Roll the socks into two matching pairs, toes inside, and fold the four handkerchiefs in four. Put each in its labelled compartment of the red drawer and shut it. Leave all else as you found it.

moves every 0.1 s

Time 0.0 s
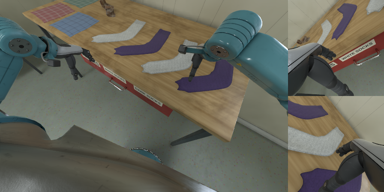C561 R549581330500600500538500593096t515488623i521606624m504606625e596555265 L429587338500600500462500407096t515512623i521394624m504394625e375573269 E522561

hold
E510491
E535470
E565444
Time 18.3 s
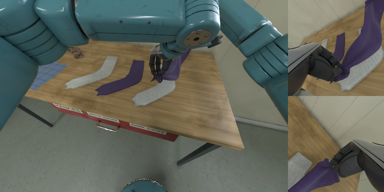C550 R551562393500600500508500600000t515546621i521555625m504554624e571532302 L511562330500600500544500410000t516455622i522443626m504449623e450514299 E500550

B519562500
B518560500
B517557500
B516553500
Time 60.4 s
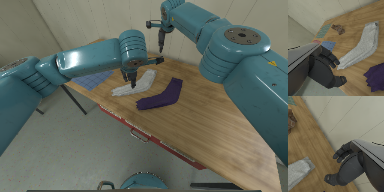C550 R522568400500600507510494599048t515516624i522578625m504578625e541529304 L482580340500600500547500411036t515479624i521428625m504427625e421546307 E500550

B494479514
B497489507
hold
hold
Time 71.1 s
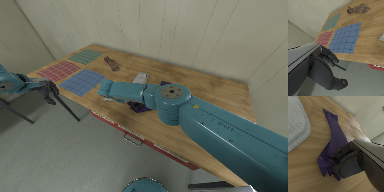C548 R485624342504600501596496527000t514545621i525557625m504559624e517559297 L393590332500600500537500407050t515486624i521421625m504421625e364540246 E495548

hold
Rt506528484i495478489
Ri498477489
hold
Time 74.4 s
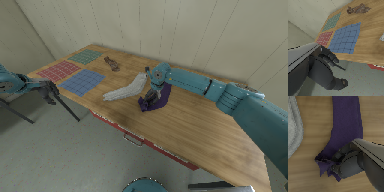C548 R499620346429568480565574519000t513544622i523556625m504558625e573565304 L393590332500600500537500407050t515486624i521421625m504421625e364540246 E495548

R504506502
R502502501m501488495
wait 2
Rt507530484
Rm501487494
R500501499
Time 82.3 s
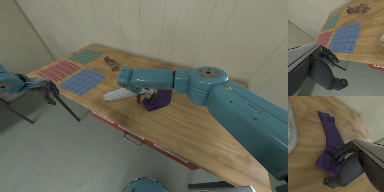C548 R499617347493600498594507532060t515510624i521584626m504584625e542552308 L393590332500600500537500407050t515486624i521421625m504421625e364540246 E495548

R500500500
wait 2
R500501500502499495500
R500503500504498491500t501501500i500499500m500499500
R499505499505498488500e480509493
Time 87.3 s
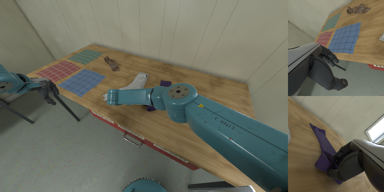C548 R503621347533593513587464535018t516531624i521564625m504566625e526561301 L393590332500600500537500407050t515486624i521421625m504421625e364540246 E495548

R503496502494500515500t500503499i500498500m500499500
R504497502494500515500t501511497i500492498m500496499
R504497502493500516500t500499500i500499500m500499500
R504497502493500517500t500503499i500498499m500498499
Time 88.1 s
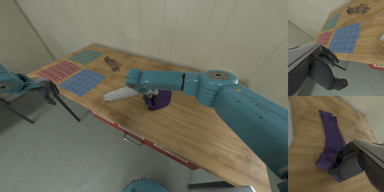C548 R505619348486599495592515537011t515535623i521560625m504562625e552555309 L393591332500600500537500407050t515486624i521421625m504421625e364540246 E495548

R505499502492500518500t500506499i500496499m500498499
R505500502492501517500t501510497i499493498m500496499
R505500501493500517500t500498500i499500500m500500501
R505500502493500517500t500494502i500503501
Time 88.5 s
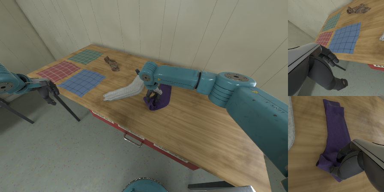C548 R506619348461591484584542534006t515538623i521558625m504560625e564557308 L393591332500600500537500407050t515486624i521421625m504421625e364540246 E495548

R505500502493500517500t500493502i501504501
R505500502494500516500t500495501
R505500502494500515500t500499500i500501500
R505500502494500514500
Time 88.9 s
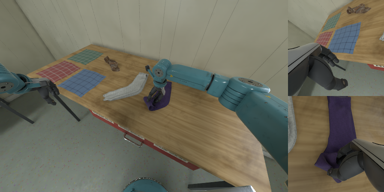C548 R507618349441577476572564529016t515531625i521562626m504561626e573560306 L393591332500600500537500407050t515486624i521421625m504421625e364540246 E495548

R504500503495500513500t500501500
R503501502495500512500
R503501501496500510500
R502501500498500506500
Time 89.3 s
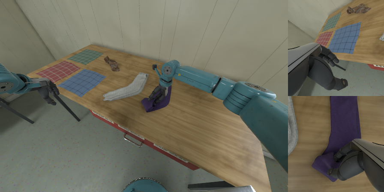C548 R508618349429564471559577524015t515532625i521561625m504561626e578563304 L393591332500600500537500407050t515486624i521421625m504421625e364540246 E495548

hold
hold
hold
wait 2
R504501502501500497500i500501500m500501500
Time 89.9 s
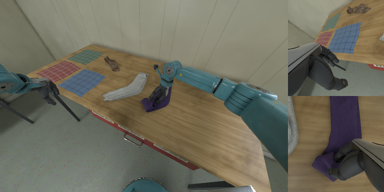C548 R508618349427562471558578524015t515532625i521561625m504561626e579563303 L393591332500600500537500407050t515486624i521421625m504421625e364540246 E495548

R508503504502500494500t500499500i500502500m500502500
R510503504503500492500
R511503504503500492500t500498500
R510502504504500491500i500501500m500501500
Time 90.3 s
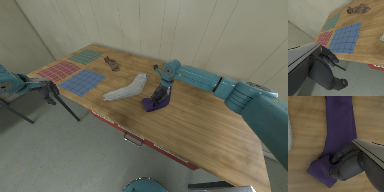C548 R513619351434570473565571526017t515531625i521563625m504563626e578562304 L393591332500600500537500407050t515486624i521421625m504421625e364540246 E495548

R509501504504500490500i500501500m500502500
R507500503504500489500
R506500503505500489500t500499500i500501500
R505500502505500489500
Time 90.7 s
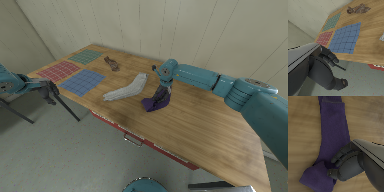C548 R517620352446581478575558530020t515530625i521564625m504565626e577559305 L393591332500600500537500407050t515486624i521421625m504421625e364540246 E495548

R504499502504500489500t500498500i500502500m500501500
R503498501504500489500i500501500
R502496501504500490500i500501500
R501492500504500491500t500499500i500501500m500501500
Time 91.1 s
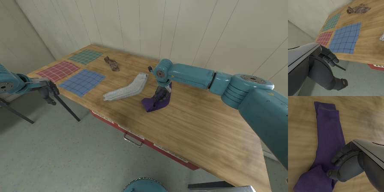C548 R519620353459590484583544534023t515528625i521566626m504566626e573557307 L393591332500600500537500407050t515486624i521421625m504421625e364540246 E495548

R500487500504500491500t500498500i500502500m500502500
R500485500503500492500
R499485500502500493500
R500491500502500496500
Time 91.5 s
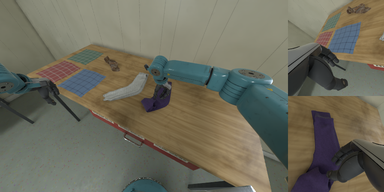C548 R519614354470595488588532535026t515526625i521567626m504567626e570553308 L393591332500600500537500407050t515486624i521421625m504421625e364540246 E495548

hold
hold
hold
hold
R494499497500500498500t500497500i500503500m500503500
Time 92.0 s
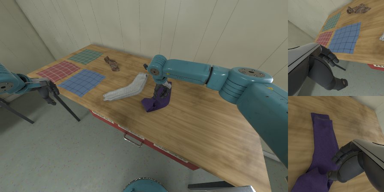C548 R519613354471595489588531536027t515526625i521568626m504568626e570552308 L393591332500600500537500407050t515486624i521421625m504421625e364540246 E495548

R487497495501500497500t500499500i500501500m500501500
R483497494501500497500t500494500i500506500m500506500
R483497494501500496500t501499500i500501500m500501500
R483498494502500496500t501494500i500506500m500506500
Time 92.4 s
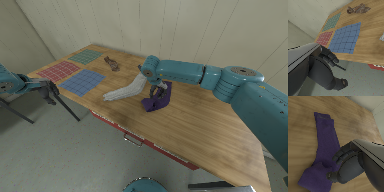C548 R513612351476597490590526536035t515522625i521572626m504572626e564552309 L393591332500600500537500407050t515486624i521421625m504421625e364540246 E495548

R484498494502500496500t500499500i500501500m500501500
R486499495502500495500t500494500i500506500m500506500
R488499496502500494500t500499500i500501500m500501500
R490501496502500494500t500494500i500506500m500506500
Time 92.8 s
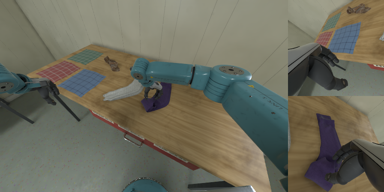C548 R507612349483598493591518537043t515518625i521576626m504576626e556551310 L393591332500600500537500407050t515486624i521421625m504421625e364540246 E495548

R493503497503500494500t500499500i500501500m500501500
R494505497503500494500t500494500i500506500m500506500e485496500
R494506497502500494500t500499500i500501500m500501500e484495500
R495507498502500494500t500493500i500506500m500506500
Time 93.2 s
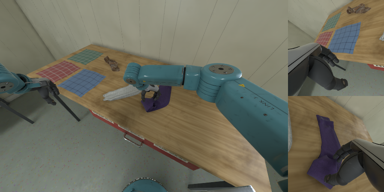C548 R505613348492600497593508537051t515514625i521580626m504581626e549550310 L393590332500600500537500407050t515486624i521421625m504421625e364540246 E495548

R496509499502500494500t500498500i500501500m500501500
R496510499503500494500t500493499i500506499m500506499
R497510499503500495500t500498499i500502499m500502499
R498510499502500496500t500493500i500506500m500506500
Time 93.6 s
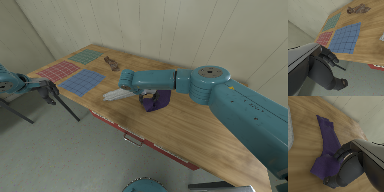C548 R503617348501600501593499537061t515509624i521585625m504585625e543552308 L393590332500600500537500407050t515486624i521421625m504421625e364540246 E495548

R499512499t500498500i500502500m500502500e493511497
R499513499500500498500t500497500i500503500m500503500e496514495
R499512499e496512496
R499508500e498507498
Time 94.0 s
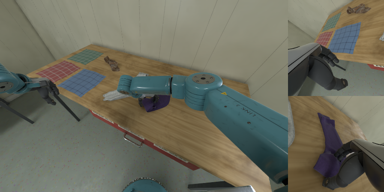C548 R503622347504600501593496537067t515506624i521588625m504588625e540557307 L393590332500600500537500407050t515486624i521421625m504421625e364540246 E495548

R500503500501500500500
hold
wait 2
Rt501503500i500497500m500499500
Rt501507500i500495500m500498499
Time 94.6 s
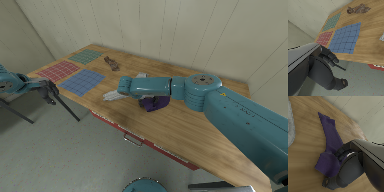C548 R503623347504600502593496537068t515506624i521588625m504589625e540557307 L393590332500600500537500407050t515486624i521421625m504421625e364540246 E495548

R499501500t500504500m500495500
Rt500510500i500493500m500496500
Rt500501500i500497500m500498500
R499500499t500502500i500497500m500499500
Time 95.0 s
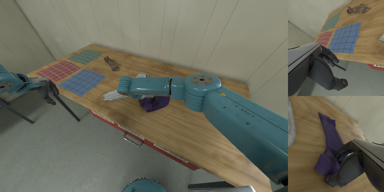C548 R503623347504600502593496537054t515514624i521581625m504585625e540557307 L393590332500600500537500407050t515486624i521421625m504421625e364540246 E495548

Rt501516498i499488499m500493499
Rt502531493i499479497m500488498
R499500500t503536489i499475494m500485497
Rt502524492i500482495m500487498
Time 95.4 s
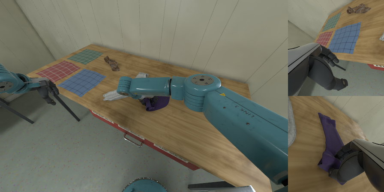C548 R502623347504600502593496537015t517539619i520564623m504573623e540557307 L393590332500600500537500407050t515486624i521421625m504421625e364540246 E495548

R499500500t500507499i500491499m500492500
Rt500501501i500494500m500497501
Rt500496502i500498500m500501501
Rt499487504i500506501m500504502
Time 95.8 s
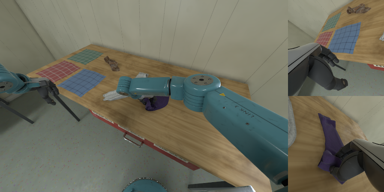C548 R502623347504600502593496537011t516539621i521563624m504567623e540557307 L393590332500600500537500407050t515486624i521421625m504421625e364540246 E495548

Rt499482504i500511502m500507502
Rt499483503i500511502
R500500500t500488501
Rt500496500i500502500
